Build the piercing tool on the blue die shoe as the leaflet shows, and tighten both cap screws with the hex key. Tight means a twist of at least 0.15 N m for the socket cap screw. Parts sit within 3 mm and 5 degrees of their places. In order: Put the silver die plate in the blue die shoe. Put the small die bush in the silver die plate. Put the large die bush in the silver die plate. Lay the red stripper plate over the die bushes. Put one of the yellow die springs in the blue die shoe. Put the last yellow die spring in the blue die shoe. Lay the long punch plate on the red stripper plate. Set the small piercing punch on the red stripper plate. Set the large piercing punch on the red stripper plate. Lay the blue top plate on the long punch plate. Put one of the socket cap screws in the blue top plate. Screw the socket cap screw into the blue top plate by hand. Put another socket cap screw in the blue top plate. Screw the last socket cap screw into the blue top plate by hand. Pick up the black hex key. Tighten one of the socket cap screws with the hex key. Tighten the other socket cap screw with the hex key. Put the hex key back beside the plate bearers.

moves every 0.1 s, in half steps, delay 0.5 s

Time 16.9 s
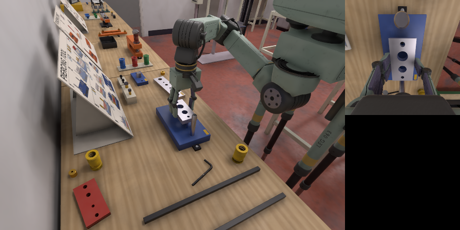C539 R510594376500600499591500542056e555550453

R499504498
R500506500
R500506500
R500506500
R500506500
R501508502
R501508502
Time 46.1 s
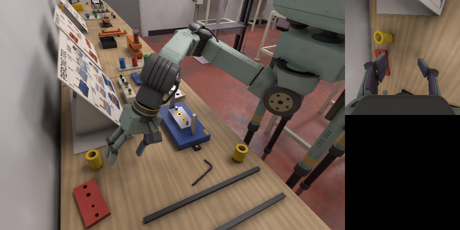C539 R467599324463592486576538552076e518552415

R479512471509498481500
R490508485506498491500
hold
hold
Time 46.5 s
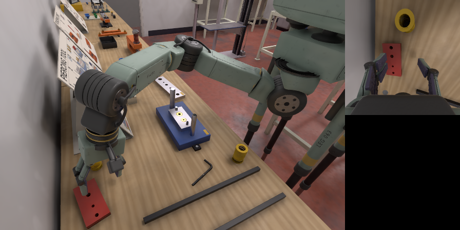C539 R455603308487599495580513558076e509555384

hold
hold
R500510500
R502522499499502498500
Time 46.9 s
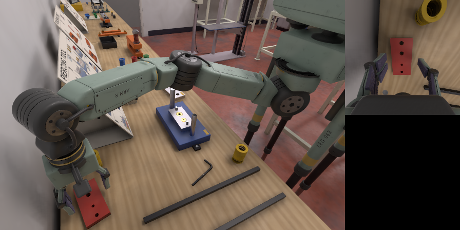C539 R451605303500600501580499560076e508558371

R500528497
R499524498
R499516498498500501500
hold
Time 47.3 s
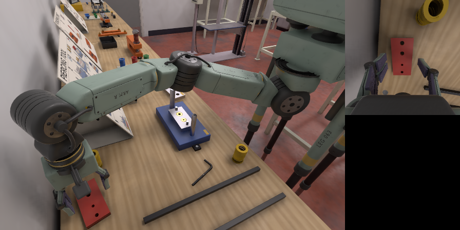C539 R451605303500600501580500560076e508558371

hold
hold
R502500499500500500467
hold
